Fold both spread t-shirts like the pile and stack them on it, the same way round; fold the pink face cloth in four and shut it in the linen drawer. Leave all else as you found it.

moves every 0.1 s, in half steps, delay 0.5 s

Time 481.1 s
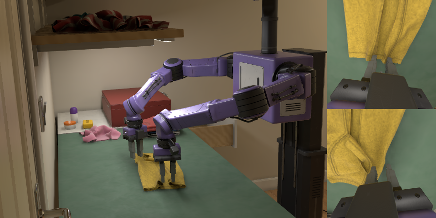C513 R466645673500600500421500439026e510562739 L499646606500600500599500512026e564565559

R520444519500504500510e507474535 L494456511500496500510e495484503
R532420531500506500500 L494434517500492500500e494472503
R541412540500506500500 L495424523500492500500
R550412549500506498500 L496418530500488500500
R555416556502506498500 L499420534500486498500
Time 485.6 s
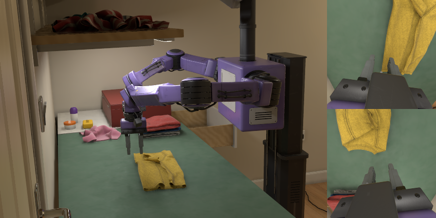C513 R464626705500600500409500458036e513554771 L469628629500600500600500509036e524559567

R494500487498482498500 L539500526502478500500
R492500483496474497500 L555498540502468502500
R495500481496470497500 L562498545504462503500
R493500481496468497500 L566500552504460503500e502482502
R493500479497466495500 L565500553504458501500
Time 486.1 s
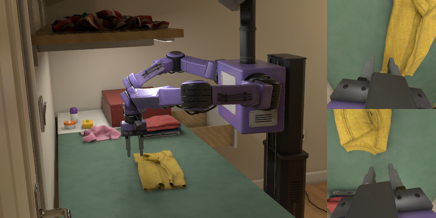C513 R464627705500600500409500458036e513557771 L469630629500600500600500509036e524561567

R493502479497466495500 L565500557504456501500
R495502479497464495500 L562500561504454501500
R497502481496464497500 L558500563504452503500e490476529
R498502484494464497500 L555500566504452503500
R498502484494462497500 L551500568504450503500
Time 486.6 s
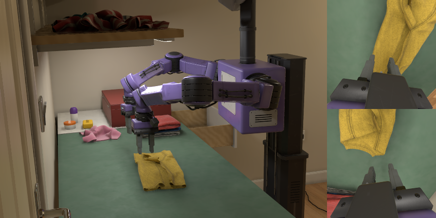C513 R463627701502600498419501442036e511558769 L480629637498600502595501531036e524557566

R498502484497462495500 L545498571506450501500
R500504486497460495500e489518488 L538500572506450501500
R502504486497460495500 L532500573506450503500e483476562
R504506488497460495500 L526500574504450503500e484478569
R503508490497462495500 L520500577503450505500e486480575
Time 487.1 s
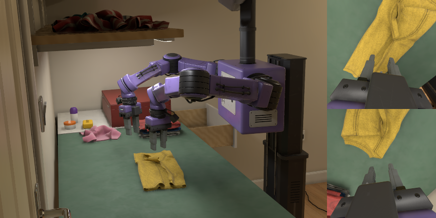C513 R462627698506600496435501424036e509559766 L492630650496600503580502560036e523553571

R507512493499462496500 L513504581503450505500
R507514495499462496500 L511508582503452505500
R509520495499462496500 L508514586503452505500
R511524495499462496500 L506518586503452505500e496492598
R511528495498464498500 L505522583501454506500e499502597
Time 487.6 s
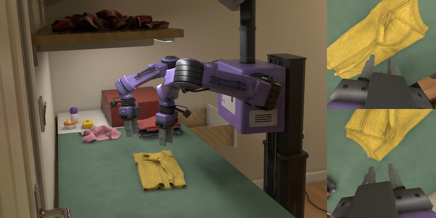C513 R462628695510599496459500409036e507562763 L499629664493600504555501584036e520547583

R510530497500466498500 L501526579501454506500
R510534497500466498500 L500530571503458506500
R511540495500468498500 L497538564503460505500
R511556495500470498500 L497556554501464504500
R511568495500474498500 L496572544502468502500e499548564
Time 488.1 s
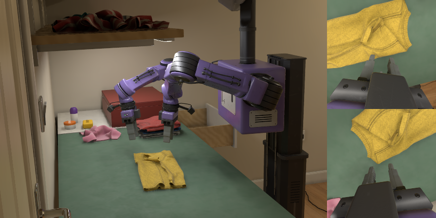C513 R463632694514599498484500401036e506564761 L501632681488599502523501597036e518543601

R508556497 L496560530502478502500e495550540
R504534499500490500500 L498538516e494536517
hold
hold
L502500500500500500500
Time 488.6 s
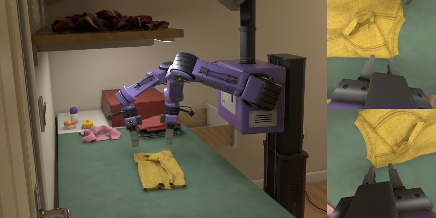C513 R465640693515599501506500400036e504568760 L500640694485599499495501600036e519545619

L500500500
hold
hold
R500508502 L500508500
R499516504 L500516502500500500503e496520501
